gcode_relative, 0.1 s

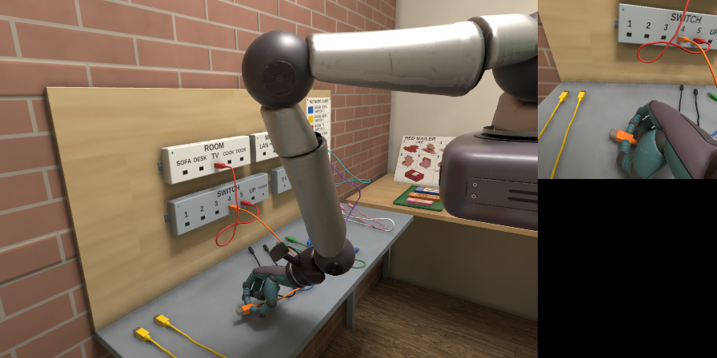R 490 144 842, 28 47 -84, 92 -38 10, 3, tips 19 34 107, 18 59 109, 6 45 63, -10 42 56, -22 41 51. Base. Camera 80 568 1278, 61 -76 -24, -79 -62 -4

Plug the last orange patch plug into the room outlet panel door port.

G91 G1 X-1.8 Y-7.3 Z17.6 A0.4 B0.2 C-3.5 S0.0
